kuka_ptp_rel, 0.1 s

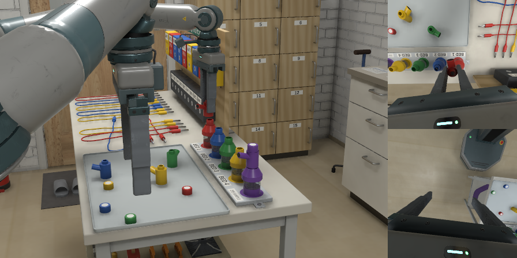R joints 106 66 -82 125 -71 105 -118, 446 -348 251, 0 0 -100, 0 100 0, 128. L joints 100 37 -100 70 -81 89 -139, 733 318 145, -1 -1 -100, -16 99 0, 29. Torso joints 637. Base. Camera 379 -1045 540, 21 93 -31, 97 -23 -1

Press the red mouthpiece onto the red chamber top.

L: PTP_REL {A1 -0.32, A2 -0.08, A3 0.04, A4 -0.91, A5 -0.19, A6 -0.12, A7 -2.12}
L: GRIP(0.0)
